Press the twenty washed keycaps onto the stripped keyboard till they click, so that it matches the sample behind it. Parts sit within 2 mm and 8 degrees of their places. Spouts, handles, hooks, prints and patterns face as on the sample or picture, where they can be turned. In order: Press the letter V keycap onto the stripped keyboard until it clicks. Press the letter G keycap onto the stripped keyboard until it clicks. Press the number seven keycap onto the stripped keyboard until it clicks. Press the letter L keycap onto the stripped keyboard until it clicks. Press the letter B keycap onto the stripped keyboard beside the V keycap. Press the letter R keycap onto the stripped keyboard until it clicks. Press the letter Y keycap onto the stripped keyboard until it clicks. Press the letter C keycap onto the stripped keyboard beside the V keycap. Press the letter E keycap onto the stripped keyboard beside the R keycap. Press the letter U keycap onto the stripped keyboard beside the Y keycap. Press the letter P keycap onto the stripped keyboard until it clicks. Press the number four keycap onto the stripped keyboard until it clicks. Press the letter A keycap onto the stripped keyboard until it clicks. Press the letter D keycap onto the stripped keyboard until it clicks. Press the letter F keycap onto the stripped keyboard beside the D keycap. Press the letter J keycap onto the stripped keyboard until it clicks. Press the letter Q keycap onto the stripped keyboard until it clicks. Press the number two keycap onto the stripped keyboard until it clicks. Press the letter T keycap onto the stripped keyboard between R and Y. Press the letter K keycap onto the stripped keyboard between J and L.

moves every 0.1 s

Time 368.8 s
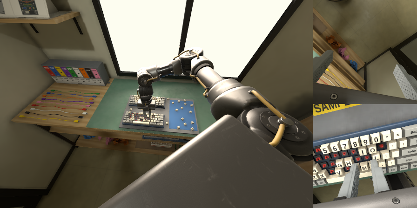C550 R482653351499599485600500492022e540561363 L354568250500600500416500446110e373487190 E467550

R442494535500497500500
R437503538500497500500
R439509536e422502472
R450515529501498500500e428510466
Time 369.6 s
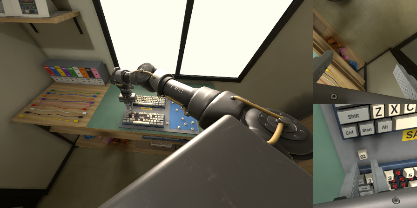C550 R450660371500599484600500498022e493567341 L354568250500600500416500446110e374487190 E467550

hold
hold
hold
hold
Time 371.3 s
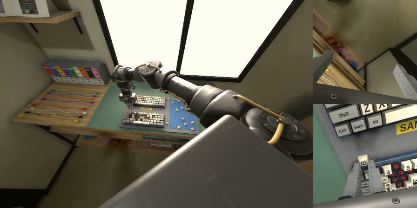C550 R451656369498599486599499483013e501564348 L354568250500600500416501446110e374487190 E467550

R519481478500540501500e559491534
R521490475499544501500e557501525
R521495475499545500500e548504517
R521501475499545500500e539506512
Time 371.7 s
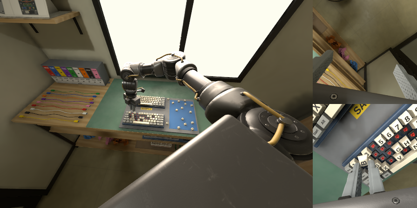C550 R458651360490599489574500433013e522563358 L354568250500600500416500446110e373487190 E467550

R521502475499546500500e534507509
R522502474499546500500e531511506
R522503476499544500500e523513503
R519504480500539500500e515505502
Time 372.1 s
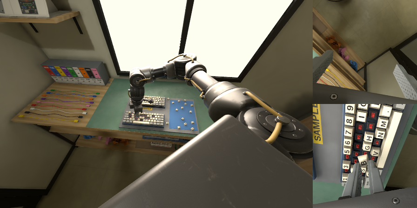C550 R467651350485599497522500402013e534566361 L354568250500600500416500446110e373487190 E467550

R515506484500532500500e507501501
R509508489499520499500
R504510494499510499500
R501509498
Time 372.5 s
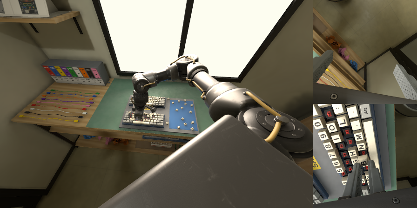C550 R471654346485599501491500400013e536568361 L354568250500600500416500446110e374487190 E467550

R500507500500501500500
R500504500
hold
hold
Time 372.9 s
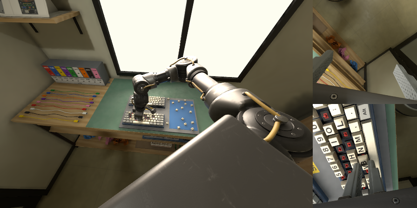C550 R471656346485599501490500400013e536569361 L354568250500600500416500446110e373487190 E467550

hold
R500502500
R501504500499500501500
R501505500
R501504501
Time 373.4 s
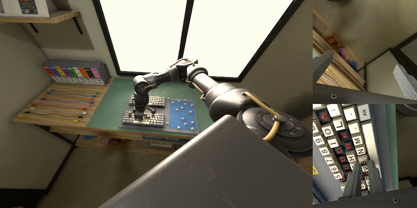C550 R471657345485599501490499400013e537570361 L354568250500600500416500446110e374487190 E467550

R500503501
R500502500500501500510
R500501500500500500506
hold
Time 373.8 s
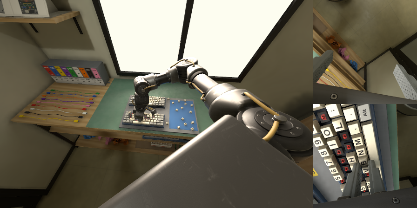C550 R471658346485599501490499401021e537571361 L354568250500600500416500446110e374487190 E467550

R500499500500500500500
hold
R499498500
R500497500501500500481
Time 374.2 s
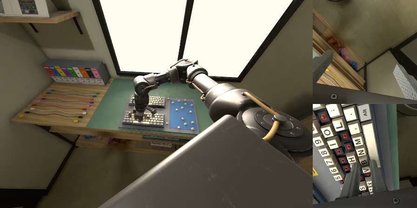C550 R471658346485599500490499401019e537570361 L354568250500600500416500446110e373487190 E467550

R500497500
hold
hold
hold
R500505500
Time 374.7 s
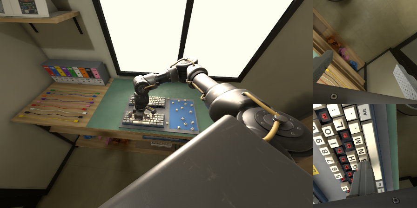C550 R471657346485599501490500401000e537570361 L354568250500600500416500446110e373487190 E467550

R500510500
R500513499
R500515499
R500516499
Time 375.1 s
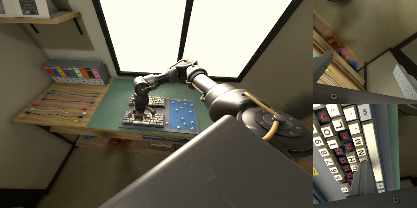C550 R471658347485599502490500401000e536571361 L354568250500600501416500446110e373487191 E467550

hold
hold
hold
hold
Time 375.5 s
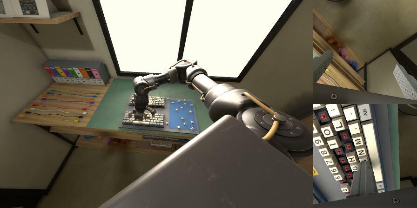C550 R471658347485599502490501401000e536571362 L354568250500600501416500446110e373487191 E467550

R500509499
R500502499499500500522
R501495499
R505488499499500499500
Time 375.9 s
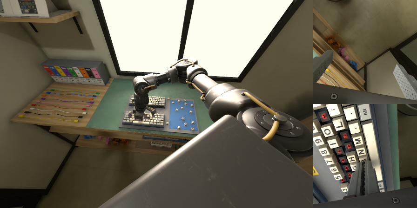C550 R472657345485599501490500401010e537570360 L354568249500600500416500446110e374487189 E467550

R518484498500501497500e507482504
R533484497500502495500e514474506
R552489496499504492500e522468507
R564493495498505489500e528473506
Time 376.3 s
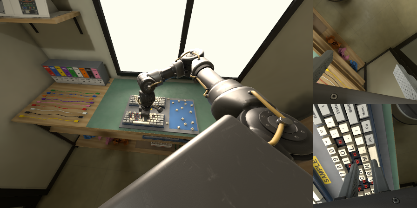C550 R483652345491600502487501401022e542562363 L354568250500600500416500446110e373487190 E467550

R571498495498505487500e527475504
R572501494498505487500e529483502
R567506494497505488500e531491501
R560511494497504490500
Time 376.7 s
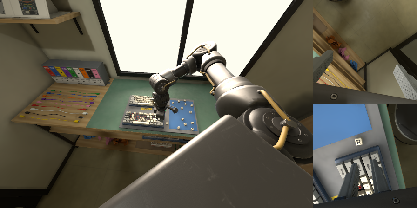C550 R513653342509600498480500402022e554555364 L354569250500600500416500446110e373487190 E467550

R542517497498503493500
R524520499499502495500
R509519499
R502515500
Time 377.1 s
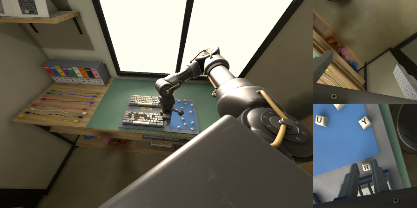C550 R521660341515599496477500403022e559560363 L354568249500600500416500446110e373487190 E467550

R500508500
hold
hold
R500505500
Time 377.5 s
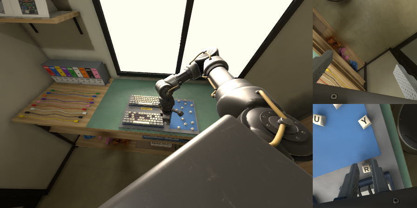C550 R522662342515599497477500403022e559561363 L354568250500600500416500446110e373487190 E467550

R500509500
R500508499
R500504499500500500487
hold
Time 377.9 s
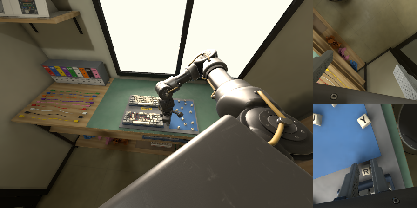C550 R522664341515599496477500403022e558563363 L354568250500600500416500446110e373487190 E467550

hold
hold
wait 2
R500498501
R500492500500500500490
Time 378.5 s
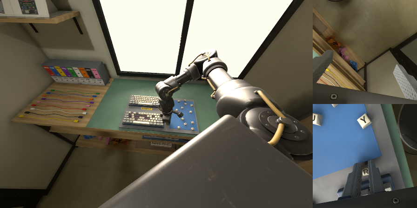C550 R522664341515599496477500403013e558563363 L354568250500600500416500446110e373487190 E467550

R499484500500499500500
R496475501500496500500
R489470503500490500500e490477502
R474474508500477500500e472477502
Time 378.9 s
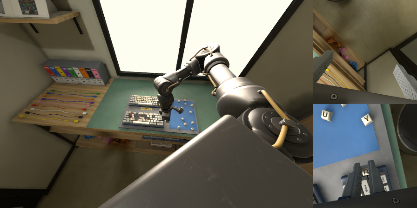C550 R519655342515599498487500401013e558558364 L354569250500600500416500446110e373487190 E467550

R459483512500464500500e454474501
R447491516500454500500e444479498
R441494518501448500500e442482494
R439497518501447500500
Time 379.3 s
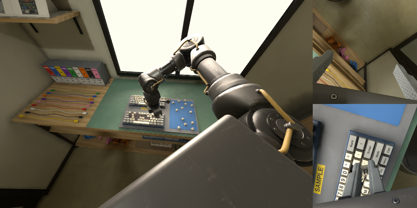C550 R499650349513599507547500412013e539548363 L354568250500600500416500446110e374487190 E467550

R439500518500445500500
R439503518500446501500
R440507517500447501500
R449511514501455501500
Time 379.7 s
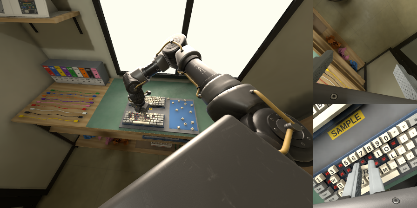C550 R475652355506599514594499465013e520548358 L354568250500600500416500446110e374487190 E467550

R460511511501465501500
R477510507500478501500
R490507503500490500500
R499504501500497500500
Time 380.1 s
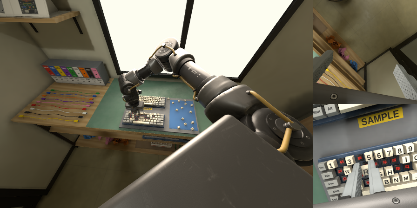C550 R466655358502599515600500490013e514550356 L354568250500600500416500446110e374487190 E467550

R500502500
hold
hold
hold
R501502500
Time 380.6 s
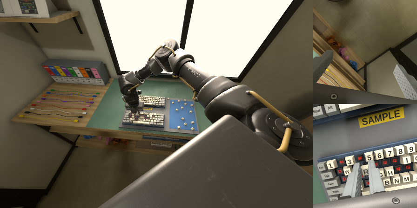C550 R466656358502599515600500491013e513550356 L354568250500600500416500446110e374487190 E467550

R501505501501500499500
R501506501
R500505500
R500503500
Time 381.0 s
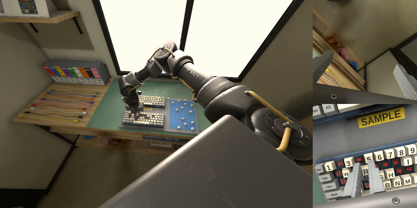C550 R466657358502599516600499491013e512552355 L354568250500600500416500446110e374487190 E467550

R500502500500500500510
R501500500500500500505
hold
hold
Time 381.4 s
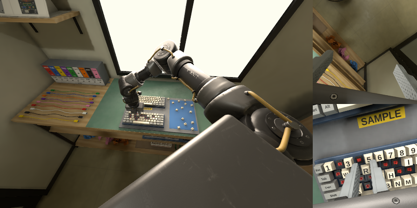C550 R466658358502599516600499491018e512552355 L354568250500600500416500446110e374487190 E467550

hold
R500498500499501501500
R500497500499501501482
R500497500
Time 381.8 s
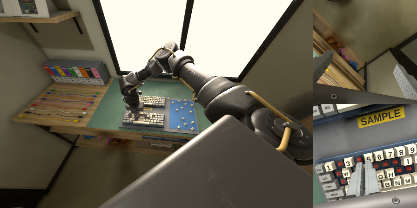C550 R466657358502599515600500490000e513552356 L354568250500600500416500446110e374487190 E467550

hold
hold
R499501500
R500505500
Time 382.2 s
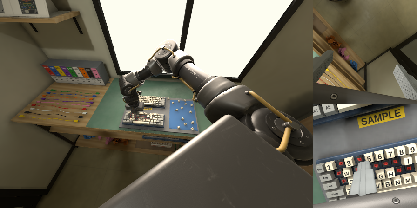C550 R466657358502599515600500490000e513552356 L354568250500600500416500446110e374487190 E467550

R500510500
R501513500
R501516500
R501516500
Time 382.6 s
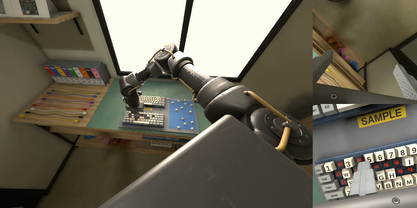C550 R466658359501599516600500490000e512553357 L354568250500600501416500446110e373487191 E467550

hold
hold
R500509500
R501502500499500500522
R502495499
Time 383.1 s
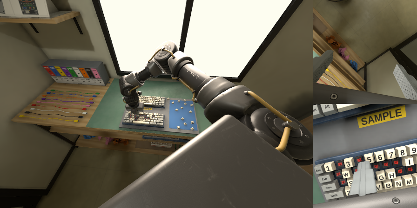C550 R466658358502599515600500490000e513553356 L354568250500600501416500446110e373487190 E467550

R505488498
R517484493498498500500
R533484487496496501500
R552488481494495501500e547485515
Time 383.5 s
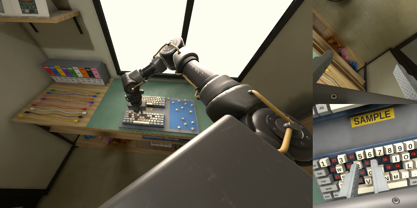C550 R473653356501599512600500493022e520549359 L354568250500600500416500446110e374487190 E467550

R564492477492494500500
R571495476492493500500
R572497474491492500500e573502510
R573499473491492500500e575510504
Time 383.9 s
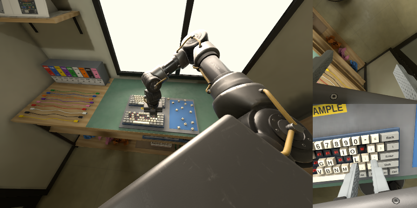C550 R495651347500600504600500500022e545546363 L354568249500600500416500446110e373487190 E467550

R571503473491493499500e573513499
R572509474491493498500e574516493
R569511476491493499500e572520487 Le499498500
R561519478493494499500
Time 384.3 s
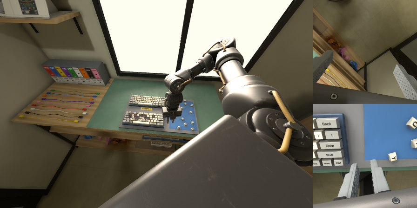C550 R526653336501600491599500512022e574552361 L354568249500600500416500446110e373487190 E467550

R547521483495495499500
R527518490497497499500
R512514496
R502508499
